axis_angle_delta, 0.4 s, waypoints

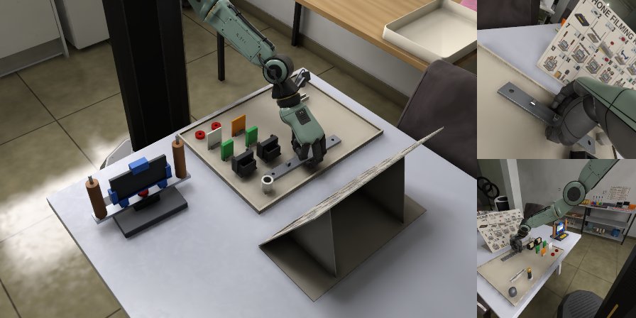R 468 496 788, -2 -1 -100, 83 56 -2, 42, tips 19 25 149, 31 87 150, 8 87 150, -13 49 79. Base. Camera 1455 265 1778, -70 3 -71, 4 100 1

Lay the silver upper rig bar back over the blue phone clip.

position: 0.0 0.0 2.0; rotation: -0.11 -0.69 0.71 0.7; thumb: 0.0 0.0 0.0; index: 0.0 0.1 0.0; middle: 0.0 0.0 0.0; ring: 0.0 -0.1 0.1
base: 0.0 0.0 0.1
